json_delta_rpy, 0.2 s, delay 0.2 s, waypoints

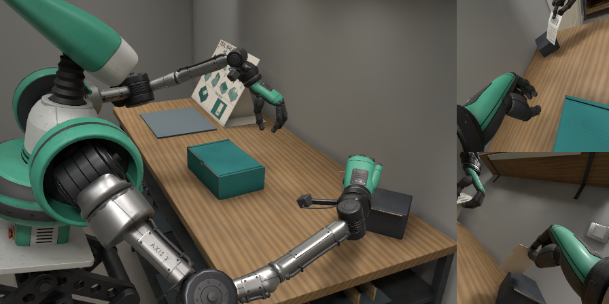R 688 -242 950, 65 57 -50, 37 34 87, 0, tips 15 45 122, 17 53 125, 7 45 62, -10 43 56, -22 41 51. L 647 98 957, -1 -1 -100, -71 70 0, 21, tips 15 -28 125, 21 -64 126, 4 -65 125, -13 -66 121, -27 -68 109. Base. Camera -34 -966 1452, 42 81 -42, 89 -45 1

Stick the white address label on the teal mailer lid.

{"right": {"position": {"x": -82.0, "y": 68.8, "z": -50.4}, "rotation": {"roll": -0.1, "pitch": -0.1, "yaw": 9.5}, "thumb": {"thumb_x": 5.0, "thumb_y": 26.0, "thumb_z": -13.0}, "index": {"index_x": 6.8, "index_y": -32.9, "index_z": -20.0}, "middle": {"middle_x": 0.0, "middle_y": -0.8, "middle_z": 0.7}, "ring": {"ring_x": 0.0, "ring_y": 0.9, "ring_z": 0.0}, "little": {"little_x": 0.4, "little_y": 0.0, "little_z": 0.0}}, "left": {"position": {"x": 0.2, "y": 0.0, "z": 0.4}, "rotation": {"roll": 0.0, "pitch": -0.1, "yaw": 0.0}, "grip": 0.23, "thumb": {"thumb_x": 0.0, "thumb_y": -0.2, "thumb_z": 0.0}, "index": {"index_x": 0.0, "index_y": 0.1, "index_z": 0.0}, "middle": {"middle_x": 0.0, "middle_y": 0.2, "middle_z": -0.1}, "ring": {"ring_x": 0.0, "ring_y": 0.1, "ring_z": 0.0}, "little": {"little_x": 0.0, "little_y": 0.2, "little_z": 0.0}}, "base": {"forward": 0.2, "left": -0.3, "turn_left": 0.0}}
